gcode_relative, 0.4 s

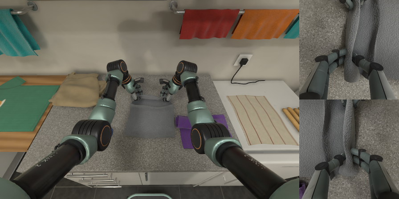R 642 -83 176, 6 37 -93, 100 0 6, 8, tips 0 -12 146, 12 12 147, -12 14 147. L 650 58 177, 6 -38 -92, -100 0 -7, 9, tips 0 12 146, 12 -12 146, -12 -14 147. Base. Head 0 50. Camera 133 0 777, 64 0 -77, 0 -100 0

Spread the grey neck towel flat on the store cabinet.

T1 G91 G1 X2.6 Y-0.3 Z13.2 A1.9 B-12.5 C0.3 S5.1
T2 G91 G1 X2.2 Y0.6 Z13.3 A-1.9 B-12.9 C-0.4 S6.0
